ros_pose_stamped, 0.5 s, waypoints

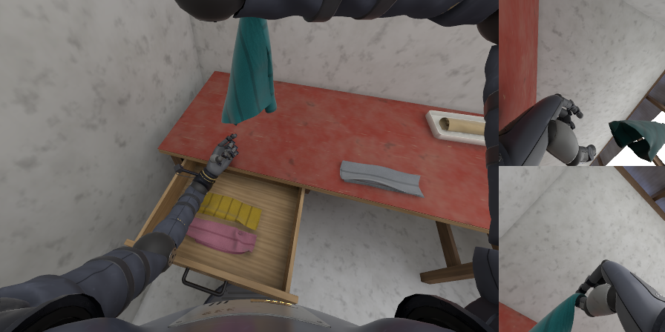R 543 -16 1341, 71 -22 -67, 64 -19 74, 0, tips 15 38 125, 16 52 126, 7 45 62, -10 43 56, -22 42 51. L 566 61 932, -14 -59 79, -97 24 1, 34, tips 15 -13 124, 15 -81 125, 6 -43 74, -10 -40 66, -22 -39 60. Base. Head 0 54. Camera 123 0 1426, 58 0 -81, 0 -100 0
right_pose: {position: {x: 0.5428, y: -0.0161, z: 1.3411}, orientation: {x: 0.734, y: 0.545, z: 0.241, w: 0.326}}
right_gripper: {position: 0.0000}
right_thumb: {thumb_x: 0.0146, thumb_y: 0.0380, thumb_z: 0.1252}
right_index: {index_x: 0.0165, index_y: 0.0519, index_z: 0.1258}
right_middle: {middle_x: 0.0066, middle_y: 0.0450, middle_z: 0.0624}
right_ring: {ring_x: -0.0100, ring_y: 0.0430, ring_z: 0.0559}
right_little: {little_x: -0.0219, little_y: 0.0415, little_z: 0.0511}
left_pose: {position: {x: 0.5663, y: 0.0608, z: 0.9322}, orientation: {x: 0.199, y: -0.251, z: 0.582, w: 0.748}}
left_gripper: {position: 0.0345}
left_thumb: {thumb_x: 0.0150, thumb_y: -0.0125, thumb_z: 0.1241}
left_index: {index_x: 0.0152, index_y: -0.0809, index_z: 0.1253}
left_middle: {middle_x: 0.0064, middle_y: -0.0431, middle_z: 0.0739}
left_ring: {ring_x: -0.0098, ring_y: -0.0405, ring_z: 0.0660}
left_little: {little_x: -0.0217, little_y: -0.0395, little_z: 0.0599}
base: {forward: 0.0000, left: 0.0000, turn_left: 0.000}
head: {pan: 0.001, tilt: 0.948}

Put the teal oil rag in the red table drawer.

right_pose: {position: {x: 0.5425, y: -0.0162, z: 1.3414}, orientation: {x: 0.734, y: 0.545, z: 0.242, w: 0.326}}
right_thumb: {thumb_x: 0.0186, thumb_y: 0.0667, thumb_z: 0.1127}
right_index: {index_x: 0.0224, index_y: 0.0236, index_z: 0.1119}
right_middle: {middle_x: 0.0066, middle_y: 0.0450, middle_z: 0.0623}
right_ring: {ring_x: -0.0102, ring_y: 0.0432, ring_z: 0.0558}
right_little: {little_x: -0.0214, little_y: 0.0413, little_z: 0.0515}
left_pose: {position: {x: 0.5724, y: 0.0561, z: 1.0018}, orientation: {x: 0.249, y: -0.198, z: 0.731, w: 0.604}}
left_gripper: {position: 0.0360}
left_thumb: {thumb_x: 0.0151, thumb_y: -0.0113, thumb_z: 0.1241}
left_index: {index_x: 0.0153, index_y: -0.0816, index_z: 0.1253}
left_middle: {middle_x: 0.0064, middle_y: -0.0431, middle_z: 0.0740}
left_ring: {ring_x: -0.0098, ring_y: -0.0405, ring_z: 0.0661}
left_little: {little_x: -0.0215, little_y: -0.0395, little_z: 0.0600}
head: {pan: -0.001, tilt: 0.948}
